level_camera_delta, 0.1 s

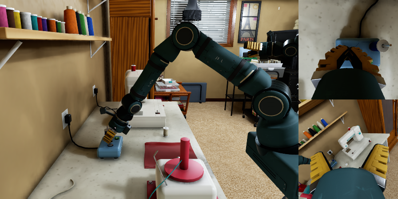R 495 40 1161, -84 7 53, 52 37 77, 87. L -178 412 896, -55 83 8, 14 0 99, 0. Camera 1296, 0 25 97, 100 0 0

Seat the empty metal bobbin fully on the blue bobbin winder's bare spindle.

R498500500500500500500 L500511500500500499500
